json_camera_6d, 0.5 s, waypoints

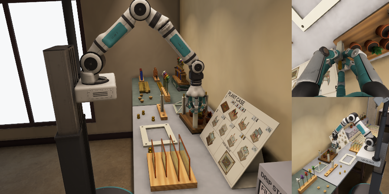R 281 76 1250, 5 95 29, 99 -10 14, 16, tips 0 -16 145, 15 0 144, 5 15 144, -6 15 143, -15 -4 145. Base. Camera 1430, -5 -95 -31
{"arm": {"position": [0.281, 0.076, 1.250], "rotation": [-0.164, -0.283, 0.945, 0.985, -0.097, 0.142], "gripper": 0.016, "thumb": [0.000, -0.016, 0.145], "index": [0.015, 0.000, 0.144], "middle": [0.005, 0.015, 0.144], "ring": [-0.006, 0.015, 0.143], "little": [-0.015, -0.004, 0.145]}, "base": [0.000, 0.000, 0.000]}

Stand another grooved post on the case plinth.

{"arm": {"position": [0.281, 0.076, 1.249], "rotation": [-0.164, -0.284, 0.945, 0.985, -0.096, 0.142], "gripper": 0.000, "thumb": [0.000, -0.006, 0.140], "index": [0.001, 0.003, 0.136], "middle": [-0.002, 0.002, 0.136], "ring": [0.001, 0.003, 0.137], "little": [-0.001, 0.000, 0.137]}, "base": [0.000, 0.000, 0.000]}
